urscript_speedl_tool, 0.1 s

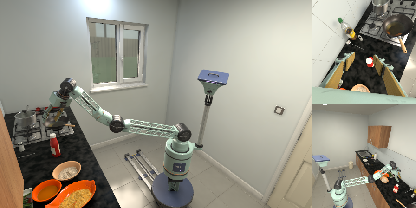R -770 670 1137, -52 85 2, 52 30 80, 78. Base. Camera 1023, 3 39 92, 100 -8 0

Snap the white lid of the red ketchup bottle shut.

speedl(in_tool([0.031, -0.029, -0.097, 0.22, 0.09, 0.05]), a=5)
rq_move(125)
set_base([0.000, 0.000, 0.00])
